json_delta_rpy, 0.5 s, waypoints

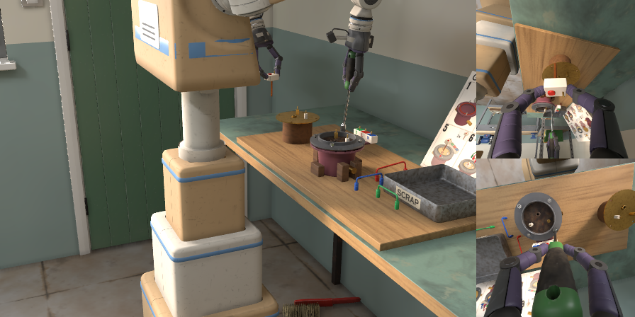R 397 -89 249, -8 11 -99, 22 97 9, 20, tips 0 -19 145, 0 18 146. L 332 270 218, 13 -47 -88, 97 26 0, 31, tips 0 24 146, 0 -23 146. Base. Camera -451 -1400 591, 35 87 -34, 93 -37 -1

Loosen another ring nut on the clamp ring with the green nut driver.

{"right": {"position": {"x": -7.2, "y": 13.0, "z": -0.1}, "rotation": {"roll": -5.1, "pitch": -3.0, "yaw": 8.2}, "grip": 0.04, "thumb": {"thumb_x": 0.0, "thumb_y": 23.9, "thumb_z": -11.4}, "index": {"index_x": 0.0, "index_y": -33.7, "index_z": -17.7}}, "left": {"position": {"x": 0.0, "y": 0.0, "z": 0.2}, "rotation": {"roll": 0.1, "pitch": 0.0, "yaw": 0.0}, "grip": 0.12, "thumb": {"thumb_x": 0.0, "thumb_y": -11.8, "thumb_z": -3.8}, "index": {"index_x": 0.0, "index_y": 16.0, "index_z": -5.5}}}
